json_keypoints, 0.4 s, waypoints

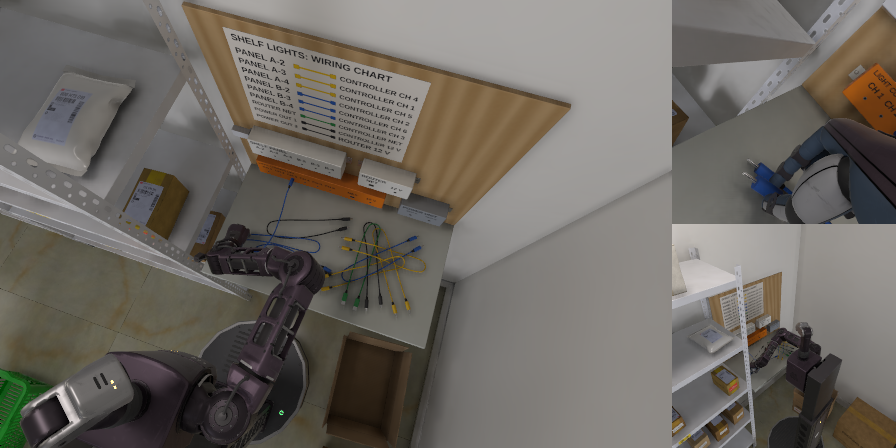R 466 75 884, 7 2 -100, 97 21 7, 1, tips 13 29 105, 16 47 106, 6 38 53, -9 36 47, -18 35 43. Base. Camera 250 -314 1977, 31 10 -94, 31 -95 1
{"arm": {"points": [458.0, 73.1, 1003.3, 455.8, 72.9, 882.8, 476.3, 77.5, 884.3], "thumb": [13.2, 28.9, 104.5], "index": [15.7, 47.3, 106.0], "middle": [5.6, 37.9, 53.0], "ring": [-8.8, 35.5, 47.1], "little": [-18.3, 35.4, 42.7]}, "base": [0.0, 0.0, 0.000]}

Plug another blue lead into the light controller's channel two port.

{"arm": {"points": [440.0, 73.2, 985.5, 438.3, 73.2, 865.1, 457.8, 77.5, 866.5], "thumb": [16.2, 39.8, 101.6], "index": [15.7, 35.3, 101.0], "middle": [5.6, 38.0, 52.9], "ring": [-8.9, 35.7, 46.9], "little": [-17.8, 35.0, 43.1]}, "base": [0.2, 0.0, 0.000]}
